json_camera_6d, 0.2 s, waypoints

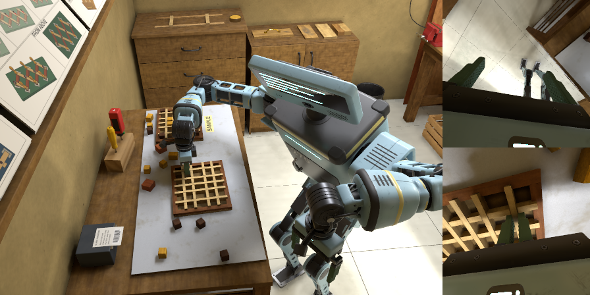R -142 94 1507, 2 78 63, -14 -62 77, 9. L 229 283 919, 3 78 63, -58 -50 64, 110. Base. Camera 1057, -3 -78 -63
{"right": {"position": [-0.142, 0.094, 1.507], "rotation": [-0.990, 0.104, -0.099, -0.142, -0.617, 0.774], "gripper": 0.009}, "left": {"position": [0.229, 0.283, 0.919], "rotation": [-0.813, 0.385, -0.436, -0.581, -0.499, 0.643], "gripper": 0.110}, "base": [0.000, 0.000, 0.000]}

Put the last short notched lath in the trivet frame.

{"right": {"position": [-0.142, 0.094, 1.507], "rotation": [-0.990, 0.104, -0.099, -0.142, -0.616, 0.775], "gripper": 0.024}, "left": {"position": [0.229, 0.283, 0.919], "rotation": [-0.813, 0.385, -0.436, -0.581, -0.499, 0.643], "gripper": 0.110}, "base": [0.000, 0.000, 0.000]}
